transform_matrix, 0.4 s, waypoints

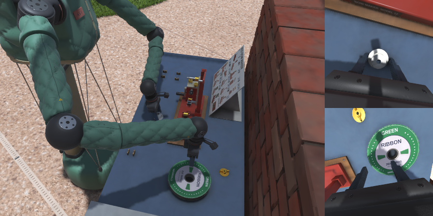R 786 -412 131, 0 0 -100, 0 -100 0, 66. L 544 -78 20, 26 0 -97, 0 -100 0, 59. Base. Camera 800 -1126 1131, -15 70 -70, 98 22 0
right matrix: 1.000 -0.002 0.004 0.786 -0.002 -1.000 0.002 -0.412 0.004 -0.002 -1.000 0.131; gripper: 0.066
left matrix: 0.966 0.001 0.258 0.544 0.000 -1.000 0.004 -0.078 0.258 -0.004 -0.966 0.020; gripper: 0.059
base: 0.000 0.000 0.000

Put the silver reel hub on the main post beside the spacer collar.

right matrix: 1.000 -0.002 0.002 0.786 -0.002 -1.000 0.002 -0.412 0.002 -0.002 -1.000 0.131
left matrix: 0.966 0.002 0.259 0.545 0.001 -1.000 0.004 -0.076 0.259 -0.004 -0.966 0.020; gripper: 0.019
